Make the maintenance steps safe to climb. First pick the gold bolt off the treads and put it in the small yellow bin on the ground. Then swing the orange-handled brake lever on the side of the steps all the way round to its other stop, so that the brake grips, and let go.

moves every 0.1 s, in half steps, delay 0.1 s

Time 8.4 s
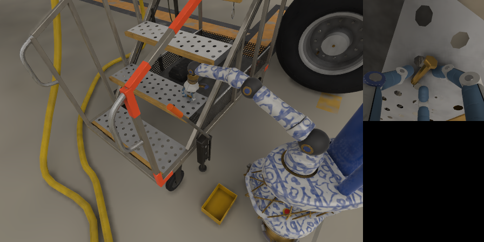C548 R494719494485596521436507423034t500474647i521512646m478513646e567656429

hold
Ri502501501
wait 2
R500508500
R500518500t500502500i501501501m501500500
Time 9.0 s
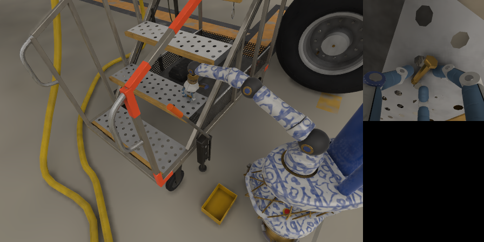C548 R494719494484596521436507423035t500474647i522512646m478513646e567656429

R500520500t500506500i497499501m504498500
hold
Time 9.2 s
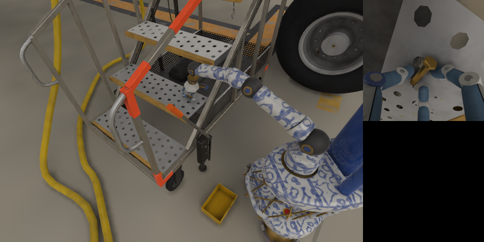C548 R495720494484596521436507423031t500475647i518511644m478513646e567656429

Rt500506500i501500503m504497500
Rt500506499i502501503m504497500
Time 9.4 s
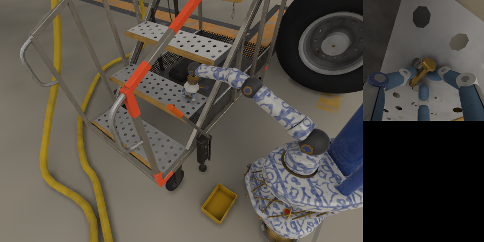C548 R495720494484596521436507423023t500479647i514508643m481511646e567656429

R500510503t500506499i502501503m504498500
Rt500505500i502501503m504498500
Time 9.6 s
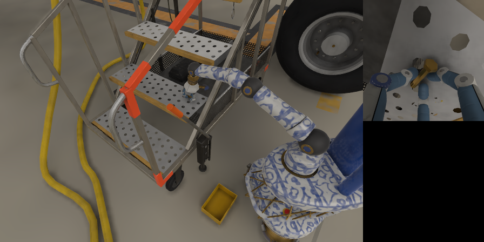C548 R495720494484596521436507423018t500482647i512508643m483510646e567656429

Rt500499500i506503503m504498500
Rt500499500m504497500
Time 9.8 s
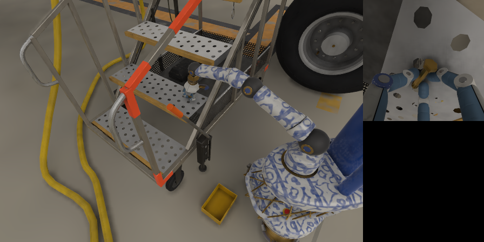C548 R495720494484596522436507423015t500484647i512508644m486509647e567656429

Rt500504498i501500501m503497498
Rt500510496i496497499m508495495
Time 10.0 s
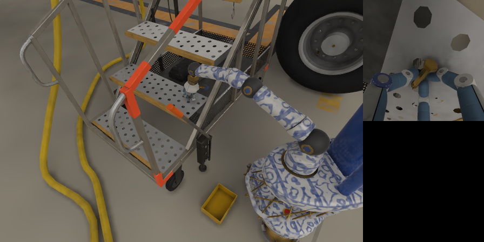C548 R495720494484596522436507423014t500483647i512508643m487508647e567656429

Rt500514494i491494496m512493492
Ri492493496m510493494
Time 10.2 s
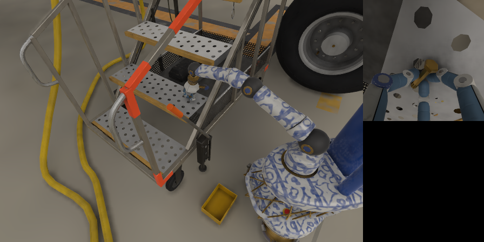C548 R495720494485596522436507423010t500485646i510508643m490507645e567656429

Rm506493496
Rt500511495i495492496m503493497
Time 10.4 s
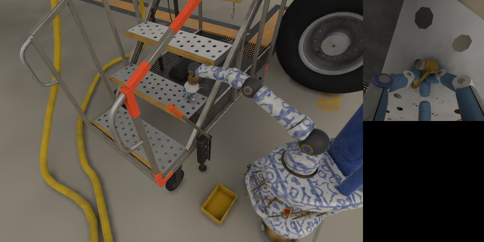C548 R495720495485596522436507423007t500485646i508507643m493507643e567656429

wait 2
R500494497
R502476494i495491496m502493498
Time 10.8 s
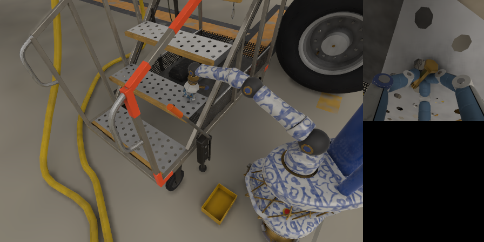C548 R495720495485596522436507423007t500485646i508507643m493507643e567656429

R509454489i498492497m499494499
R517440480t501510495i500494498m497496500
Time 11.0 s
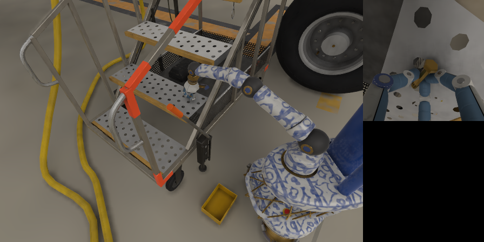C548 R495718494485596522436507423007t500485646i508507643m493507643e568654429

R531432463i499493498m498495500
R546430447t501512494i497492497m500494499
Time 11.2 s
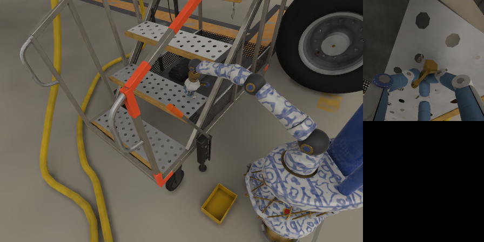C548 R497712492484596522436507423008t500485646i508507643m492507644e570649428

R560438438498498499500t501513494i496491496m501493499
R564454429498494499500t501514493i495490495m502492498
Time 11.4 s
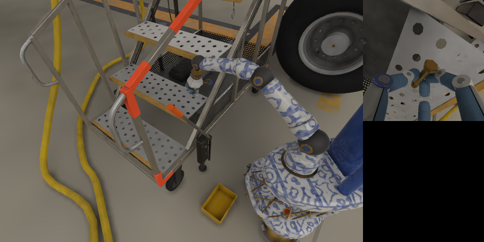C548 R501705486484596522436507423008t500485646i508507643m492507644e576637424

R569468423497490497500t501514493i496490495m501493498
R572478419497486495500t501513494
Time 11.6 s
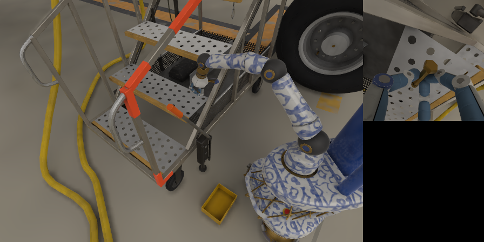C548 R508700479484596522438507422007t500485646i508507643m492507644e584626418

R572490419495482493500
R572500419495480493500t501513494m500493499
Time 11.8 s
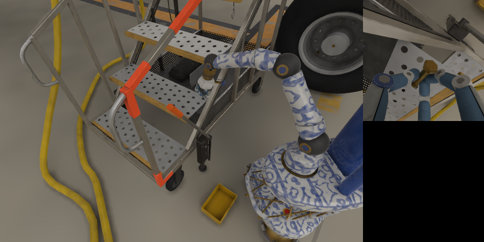C548 R516697470484597521442508419007t500485646i508506643m492507644e591617412

R572506419495478493500
R569512417495476493500m499493499
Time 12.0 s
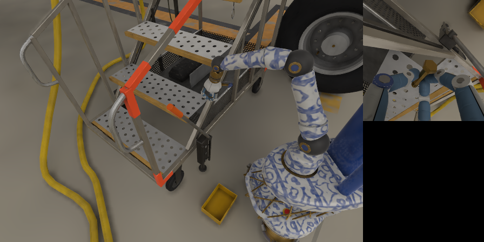C548 R524697461485597518448508415007t500485647i508506642m492506644e597612406

R556526414495476493500
R543540414495476493500
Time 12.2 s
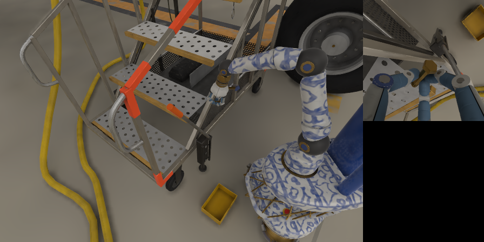C548 R532698452485598516456508411007t500484647i508506642m492506645e603607399

R526556415495478493500t501514493i497490496m498493499
R512568419495480493500
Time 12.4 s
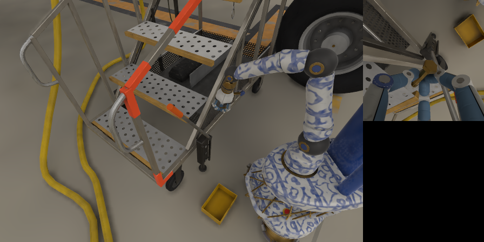C548 R537703443486598514464508407007t500484647i508506642m492506645e606605394

R501574423497480495500
R496576424497480495500
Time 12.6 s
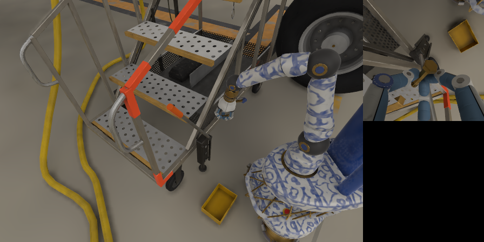C548 R539710434487598512472508404007t500484647i508506643m492506645e606605392

R493578427497480495500
R493578430497482495500
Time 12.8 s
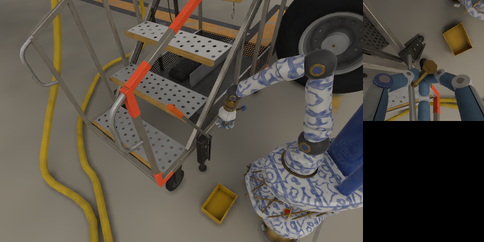C548 R538721423489599510481507402007t500484647i508506643m492506645e601606394

R493578427497482495500
R494578425497482497500
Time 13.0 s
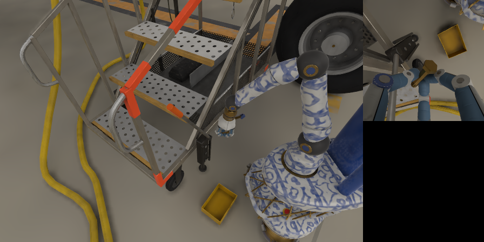C548 R538728418490599508486507401007t500484647i508506643m492506645e598607395

R495578428497482497500
R495578428498482496500
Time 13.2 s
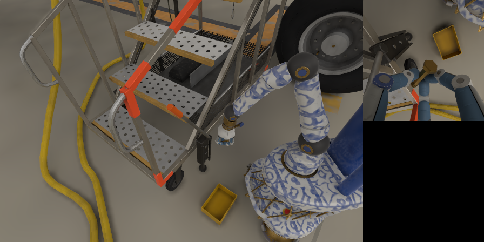C548 R537736409491599507493506400007t500484647i508506643m492506644e592610397

R493578427498482496500t501514493
R493580430498482496500
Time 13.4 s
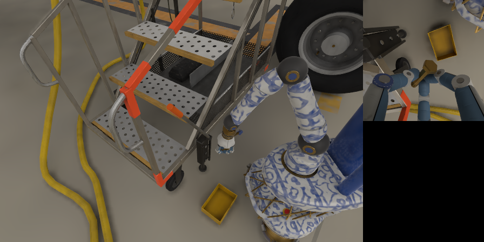C548 R537745402492600505500505400007t500484647i508506643m492506644e584614396

R494584435498482496500
R493588442498482496500t501514493
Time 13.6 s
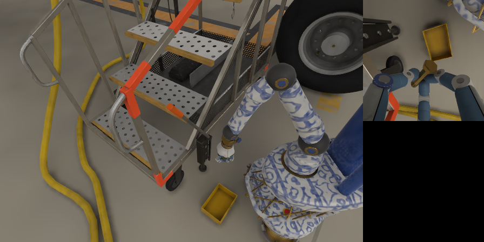C548 R536754394493600504507505400007t500484647i508506643m492506644e575618394

R494592454498484496500t501514493
R495598462497486497500t501514493
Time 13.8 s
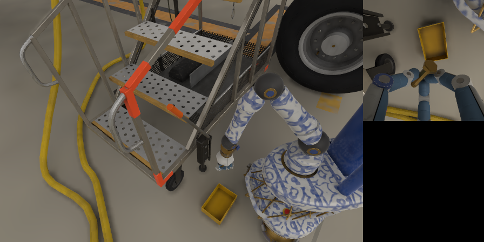C548 R535764387495600503514504401007t500484647i508506643m492506644e565625389

R494600469498486499500t501514493
R495602475498488499500t501514493
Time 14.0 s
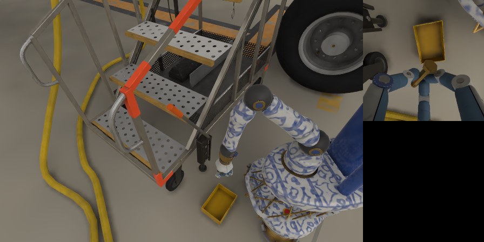C548 R535775383496600501519502402007t500484647i508506643m492506644e556633384

R494602479498488499500t501514493
R494604479500488497500t501514493
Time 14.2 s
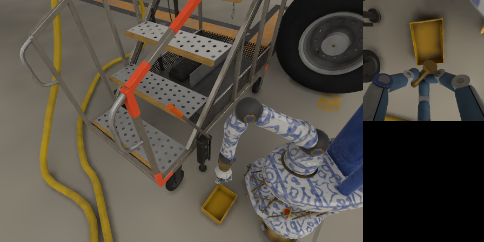C548 R534787380497600501524501403007t500484647i508506643m492506644e549644379

R495604481501488498500t501514493
R496604483500490500500t501514493
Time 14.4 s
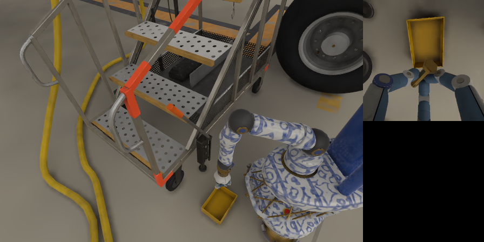C548 R534801377499600500530500405007t500484647i508506643m492506644e541661373

R495604488498492499500t501514493
R496604489498494499500t501514493
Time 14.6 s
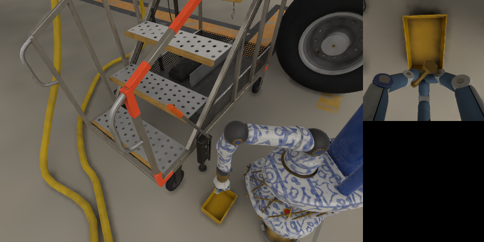C548 R533810375499600500533500405007t500484647i508506643m492506644e539666371

R498594493t501514493
R498582496t501514493
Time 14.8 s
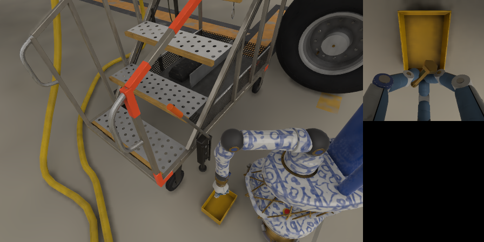C548 R533822374500600499535499406007t500484647i508506643m492506644e538678371

R498566499t501514493
R500550500t501514493
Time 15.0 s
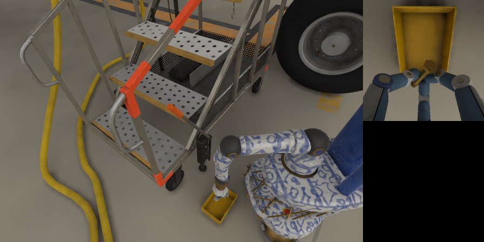C548 R533831374500600499535499406007t500484647i508506643m492506644e537687371

R500526500t501514493
Rt501514493
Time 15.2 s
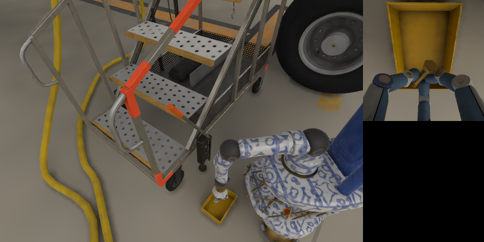C548 R533837374500600499535499406007t500484647i508506643m492506644e538693371

Rt501512494i499492498m497494500
Rt501510495i501494499m497496500
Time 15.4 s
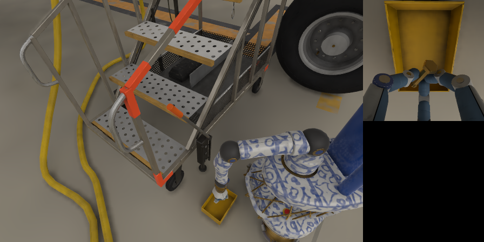C548 R533838373500600499535499406007t500484647i508506643m492506644e538694370

Rt501510495
Rt501512494m497496500
